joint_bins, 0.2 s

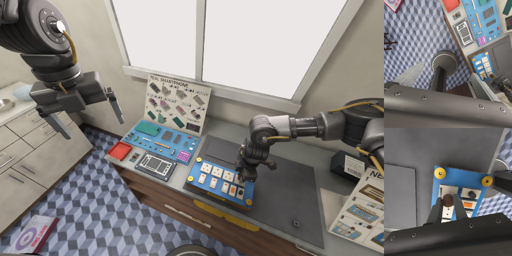R joints 84 27 -112 108 -68 -13 77, 451 -193 898, 0 0 -100, -100 -5 0, 25. L joints 145 39 -115 131 -71 39 -152, 380 259 1267, 0 0 -100, 48 -88 0, 110. Torso joints 840. Base. Camera 130 5 1536, 69 4 -72, 6 -100 0

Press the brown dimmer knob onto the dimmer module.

127 128 128 127 129 127 127 35 128 128 128 128 128 128 128 255 128 128 128 128
